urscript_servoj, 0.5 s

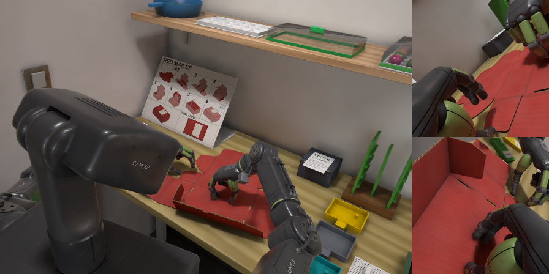R joints 72 10 -58 49 86 -76 -56, 595 -15 17, 1 -1 -100, 8 100 -1, 35, tips 15 22 124, 24 71 125, 6 73 125, -10 40 66, -21 39 59. L joints 63 35 -62 55 131 -41 -73, 671 160 30, 33 -46 -82, -47 67 -57, 41, tips 15 -19 124, 24 -76 126, 6 -75 125, -10 -40 66, -21 -39 59. Torso joints 412. Base. Camera -199 -249 715, 81 31 -50, 39 -92 6
servoj([1.2490, 0.1743, -1.0051, 0.8604, 1.5091, -1.3321, -0.9693]) # right
rq_move(161) # right
set_thumb([0.015, 0.022, 0.124]) # right
set_index([0.024, 0.071, 0.125]) # right
set_middle([0.006, 0.073, 0.125]) # right
set_ring([-0.010, 0.040, 0.066]) # right
set_little([-0.021, 0.039, 0.059]) # right
servoj([1.0994, 0.6143, -1.0797, 0.9640, 2.2841, -0.7242, -1.2807]) # left
rq_move(145) # left
set_thumb([0.015, -0.019, 0.124]) # left
set_index([0.024, -0.076, 0.126]) # left
set_middle([0.006, -0.075, 0.125]) # left
set_ring([-0.010, -0.040, 0.066]) # left
set_little([-0.021, -0.039, 0.059]) # left
set_torso([0.412])
set_base([0.000, 0.000, 0.0000])

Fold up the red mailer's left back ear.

servoj([1.2344, 0.1667, -1.0231, 0.8382, 1.4897, -1.3233, -0.9811]) # right
rq_move(140) # right
set_thumb([0.014, 0.020, 0.125]) # right
set_index([0.024, 0.083, 0.126]) # right
set_middle([0.006, 0.072, 0.126]) # right
set_little([-0.021, 0.039, 0.060]) # right
servoj([1.1017, 0.5977, -1.0859, 0.9638, 2.2708, -0.7090, -1.2674]) # left
rq_move(144) # left
set_thumb([0.016, -0.019, 0.125]) # left
set_index([0.024, -0.075, 0.125]) # left
set_little([-0.021, -0.040, 0.059]) # left
set_base([0.000, 0.000, -0.0004])
